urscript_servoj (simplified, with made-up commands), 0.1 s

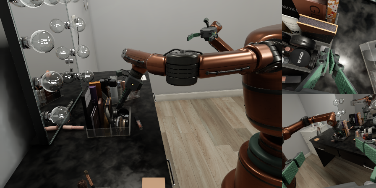R joints 46 32 1 96 -67 84 -46, 556 -72 292, -7 99 -12, 100 7 -5, 138. L joints 61 88 -53 94 -114 74 71, 651 537 53, 35 35 -87, 70 -71 0, 2. Torso joints 247. Camera -116 1161 564, 63 -65 -42, -73 -68 -5
right: servoj([0.8002, 0.5560, 0.0226, 1.6743, -1.1661, 1.4660, -0.8040])
right: rq_move(0)
left: servoj([1.0710, 1.5349, -0.9231, 1.6344, -1.9951, 1.2906, 1.2439])
left: rq_move(251)
set_torso([0.247])

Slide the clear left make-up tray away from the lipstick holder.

right: servoj([0.7996, 0.5564, 0.0230, 1.6756, -1.1662, 1.4658, -0.8035])
left: servoj([1.0713, 1.5362, -0.9226, 1.6350, -1.9952, 1.2965, 1.2523])
left: rq_move(255)
